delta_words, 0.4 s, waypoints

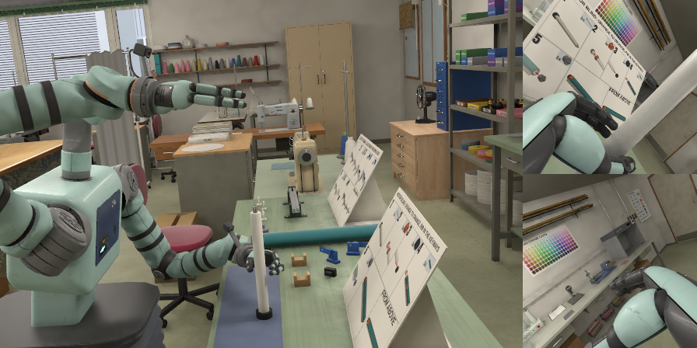R -58 59 865, 90 21 37, 39 -3 -92, 81, tips 13 -10 103, 18 89 104, 3 90 105. L -39 477 1176, -13 0 -99, -99 -1 13, 36, tips 13 -14 105, 17 -63 106, 3 -62 105. Base. Camera 599, -2 21 98, 100 8 0

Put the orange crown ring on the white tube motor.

R right 0 tipaway 0 L right 35 up 4 away 153 tipaway 13 ccw 9 tipleft 3 open 15t500507500i500492500m500492500 B500500500
